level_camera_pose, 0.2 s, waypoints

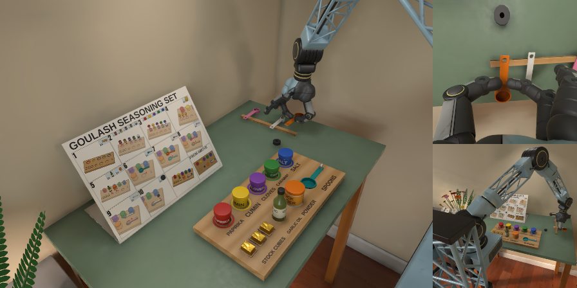R 271 630 1044, -7 100 6, -72 -9 69, 6, tips 0 -17 158, 30 105 171, 0 12 160, -30 105 171. Camera 686, -3 58 82, 100 5 0
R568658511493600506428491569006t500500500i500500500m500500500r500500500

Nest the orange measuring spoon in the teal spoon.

R568655505496600507446492583000t500504498i500497502m500493496r500498501
